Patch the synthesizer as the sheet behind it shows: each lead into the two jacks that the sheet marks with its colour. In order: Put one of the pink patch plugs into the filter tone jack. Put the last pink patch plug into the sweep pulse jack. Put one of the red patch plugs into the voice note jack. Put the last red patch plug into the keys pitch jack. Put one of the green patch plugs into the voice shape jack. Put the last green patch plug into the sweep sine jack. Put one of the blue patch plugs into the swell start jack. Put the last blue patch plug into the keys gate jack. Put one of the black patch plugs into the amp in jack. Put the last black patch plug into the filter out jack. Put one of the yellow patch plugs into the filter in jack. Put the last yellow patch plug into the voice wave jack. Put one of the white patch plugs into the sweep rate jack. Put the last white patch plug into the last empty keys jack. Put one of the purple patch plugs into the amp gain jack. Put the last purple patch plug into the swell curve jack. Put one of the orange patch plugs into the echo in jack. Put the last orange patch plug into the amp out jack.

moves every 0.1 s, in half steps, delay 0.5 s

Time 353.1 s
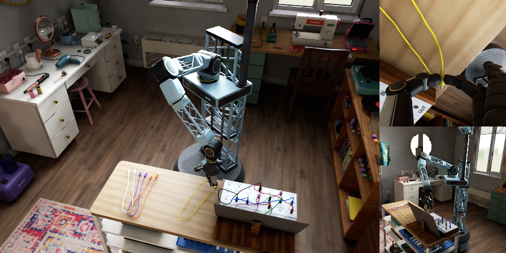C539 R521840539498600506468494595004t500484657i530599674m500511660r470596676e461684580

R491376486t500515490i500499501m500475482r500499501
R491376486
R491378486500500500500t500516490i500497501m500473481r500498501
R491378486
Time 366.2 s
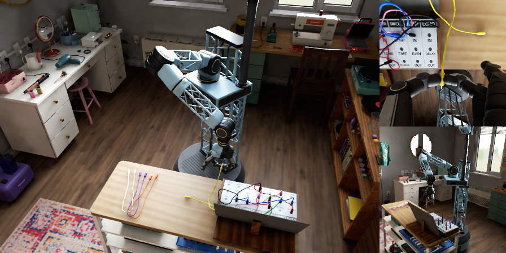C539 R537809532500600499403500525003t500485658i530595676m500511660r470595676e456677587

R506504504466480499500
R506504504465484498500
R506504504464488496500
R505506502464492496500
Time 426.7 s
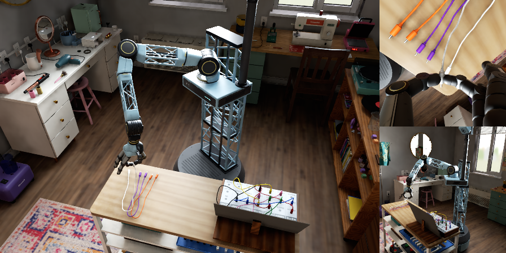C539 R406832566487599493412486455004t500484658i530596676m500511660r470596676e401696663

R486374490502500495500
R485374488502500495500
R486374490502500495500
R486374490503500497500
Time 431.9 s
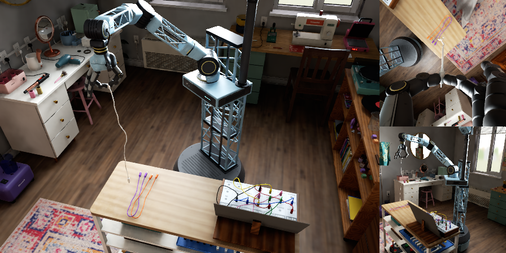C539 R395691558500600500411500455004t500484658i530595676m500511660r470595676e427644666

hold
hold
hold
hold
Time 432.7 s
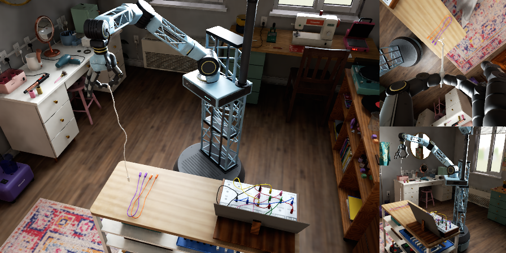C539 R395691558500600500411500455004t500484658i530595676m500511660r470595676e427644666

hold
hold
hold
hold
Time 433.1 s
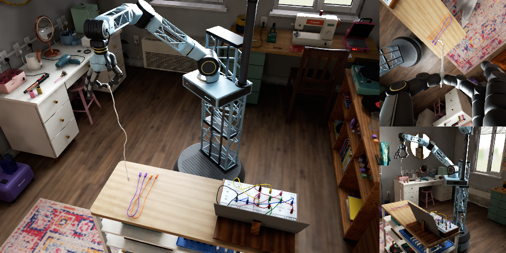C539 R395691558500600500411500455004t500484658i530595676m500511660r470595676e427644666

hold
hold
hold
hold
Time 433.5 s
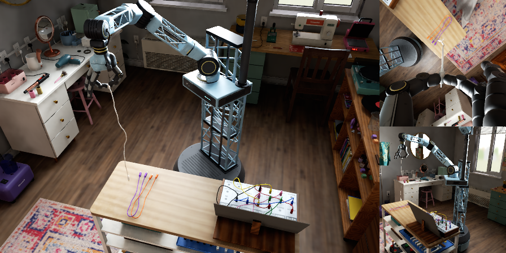C539 R395691558500600500411500455004t500484658i530595676m500511660r470595676e427644666

hold
hold
hold
hold
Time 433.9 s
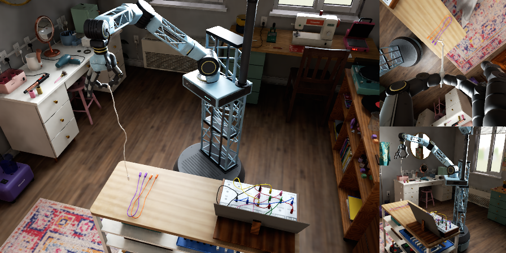C539 R395691558500600500411500455004t500484658i530595676m500511660r470595676e427644666

hold
hold
hold
hold
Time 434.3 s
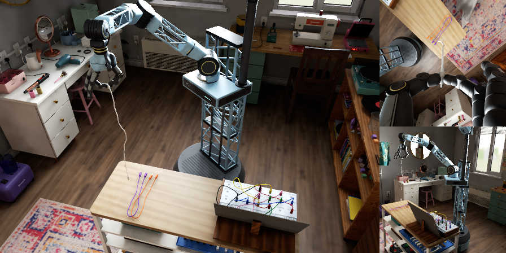C539 R395691558500600500411500455004t500484658i530595676m500511660r470595676e427644666

R509500497
R525500493
R557500482
R589500470
R614502462
R624502460
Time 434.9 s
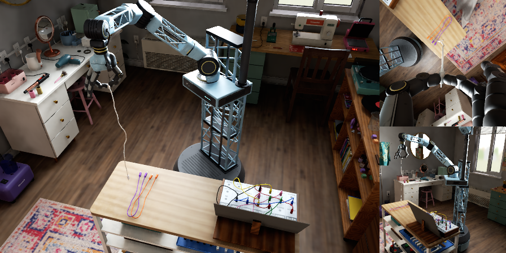C539 R395691558500600500411500455004t500484658i530595676m500511660r470595676e427644666

R624502460e532474471
R626502459e533474467
R627502457e531478463
R625502457e530482459
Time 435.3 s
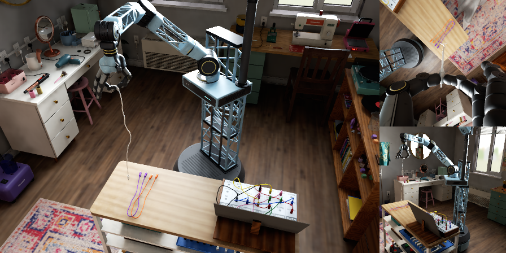C539 R413692552500600500411500455004t500484658i530595676m500511660r470595676e431640664

R624502460e533486456
R626502459e534486452
R628502459e534488447
R623504458e537490444
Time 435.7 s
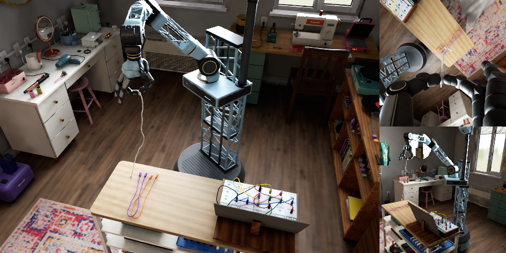C539 R436692544499600500411500455004t500484658i530595676m500511660r470595676e436636659

R618512462e536496445
R609524465e531500449
R580548475
R550576486
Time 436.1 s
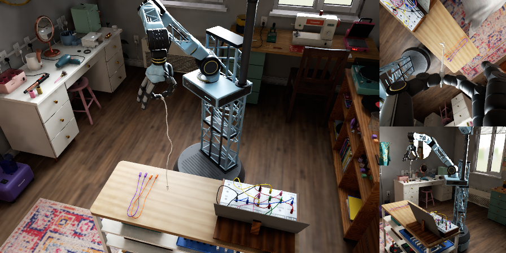C539 R464693535499600501411500455004t500484658i530595676m500511660r470595676e444632650

R533602497
R531620504
R541626509499502498500e489522476
R550622510497506499500
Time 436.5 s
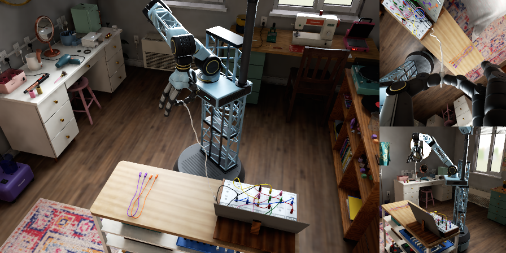C539 R488697527499600501411500455004t500484658i530595676m500511660r470595676e452631637

R555618510497508499500
R552618509497508499500
R552620509499508498500
R555620510499508498500
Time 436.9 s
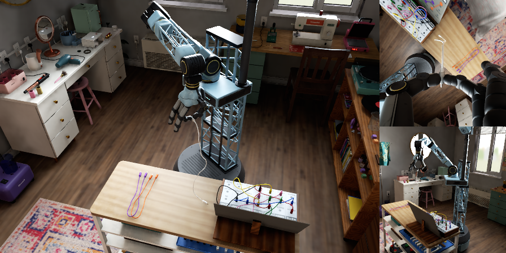C539 R497723526500600501411500455004t500484658i530595676m500511660r470595676e450636629

R555618510498508501500
R550610510498508501500e521528446
R530568506e516518467
R510522503
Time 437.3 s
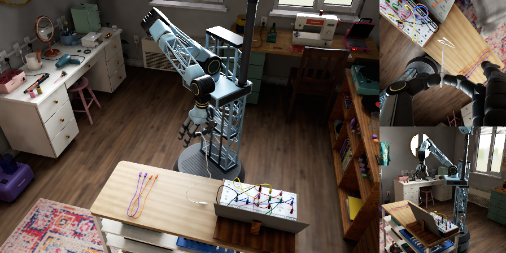C539 R508746528500600501408500460004t500484658i530595676m500511660r470595676e450640623

hold
hold
hold
hold
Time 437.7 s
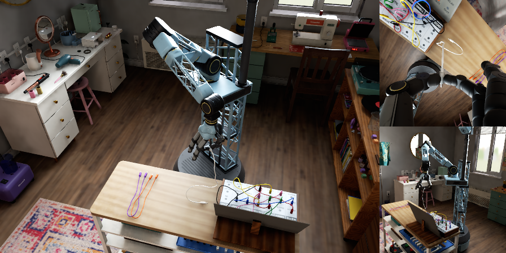C539 R519770530500600501406500465004t500484658i530595676m500511660r470595676e453648610

hold
R500498500
hold
hold
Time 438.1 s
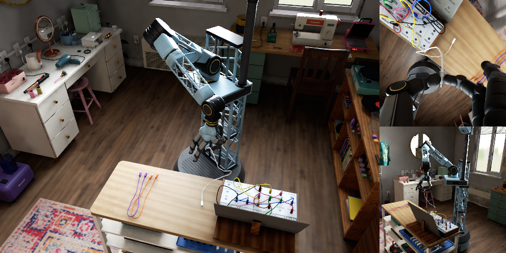C539 R519771530500600500406500465004t500484658i530595676m500511660r470595676e454648609

hold
R522550503500504500500
R545600507500508500500
R557624510500508500500
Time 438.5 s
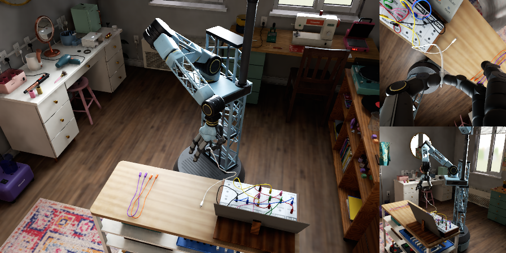C539 R519771530500600500406500465004t500484658i530595676m500511660r470595676e454648609

R555620510500508500500
R551612512499508498500
R550604508497508499500
R541578507493508498500
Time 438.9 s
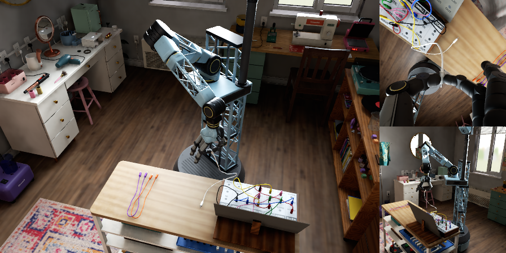C539 R524781531500600500405500468004t500484658i530595676m500511660r470595676e456653603

R530546506486508497500e533500480
R516522503477508495500
R509510501468508494500
R508504504466506493500e548442515
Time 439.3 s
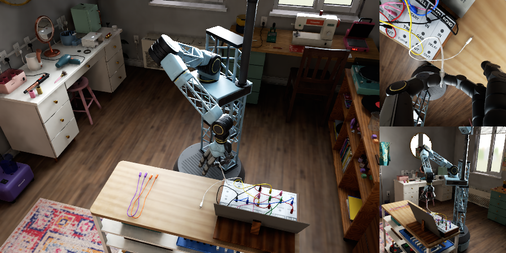C539 R533803532500600501404501473004t500484658i530595676m500511660r470595676e461662592

R506502506470504494500e545452512
R506502506475502494500e508486506
R504504505477504495500e468522501
R503504503475504496500e440548498
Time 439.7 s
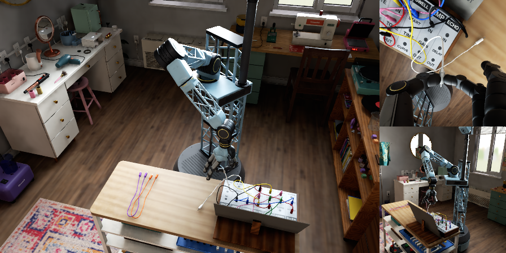C539 R539813532502599489402500479004t500484658i530595676m500511660r470595676e468664586

R506504500471502496500e418576497
R508506499466502495500
R506506500464502494500e421600494
R508506499461502493500
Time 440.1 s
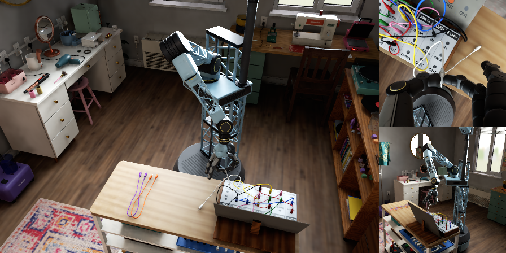C539 R540813533505595468402499482004t500484658i530595676m500511660r470595676e475656588

R508508499457502492500
R511510500455500493500
R511510500450500492500
R509510501449500493500
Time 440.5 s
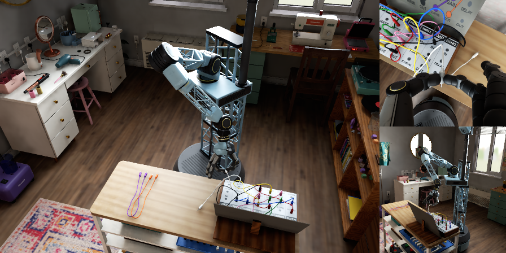C539 R542815533507586449401499484004t500484658i530595676m500511660r470595676e461669587

R509512501449500493500
R511514500449502493500
R511518500446502492500
R508522499446502492500
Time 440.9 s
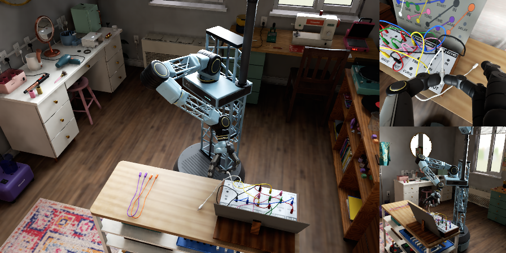C539 R544816532511566426401499484004t500484658i530595676m500511660r470595676e449692585

R506532500451500494500
R504546501460500495500
R501554502473502497500
R498554501
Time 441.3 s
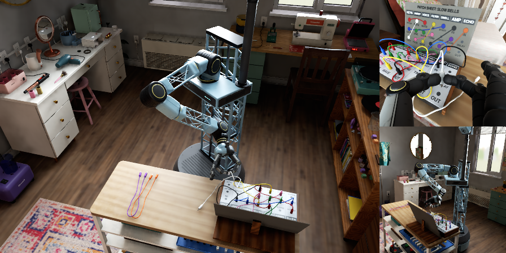C539 R547817531514535407401499485004t500484658i530595676m500511660r470595676e445720583

R498542501
R500524500
R500512500
hold
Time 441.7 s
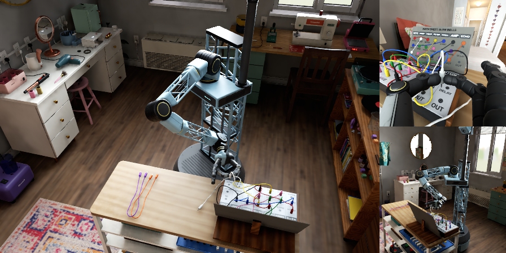C539 R548825531515502401401500485004t500484658i530595676m500511660r470595676e451750581

hold
hold
R499504503
R498508505
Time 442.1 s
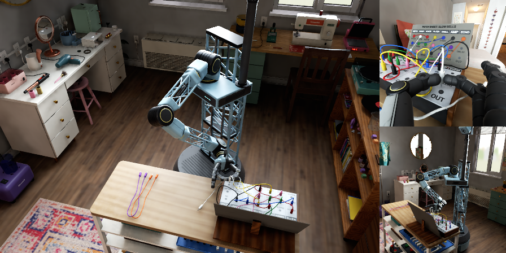C539 R548831531514500401401499486004t500484658i530595676m500511660r470595676e453755582

R498510507
R500510506
R500508500
R501506496
R500506494
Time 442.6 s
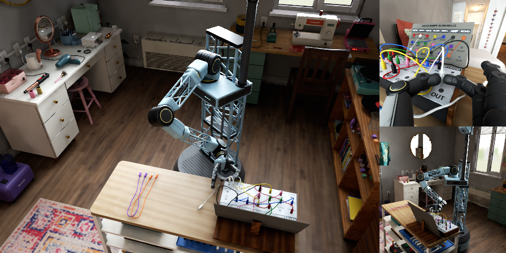C539 R548832532514501401401499486004t500484658i530595676m500511660r470595676e453756582

R501506496
R501506496
hold
R500502500t500518488i500499500m500472480r500499500
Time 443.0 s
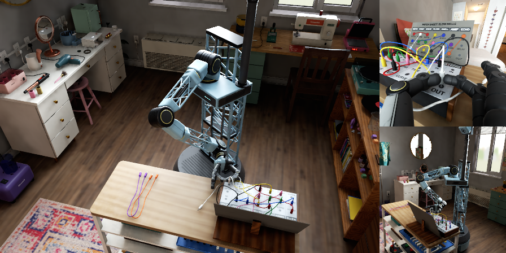C539 R548834532514501401401499486004t500484658i530595676m500511660r470595676e453757582

R499504503
R499506503
R500508500
R500508500
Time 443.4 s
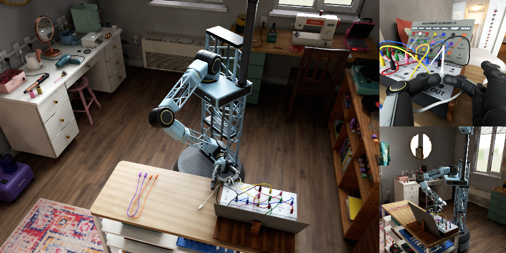C539 R548835531514501401401499486004t500484658i530595676m500511660r470595676e453758582

hold
R500504500
hold
hold
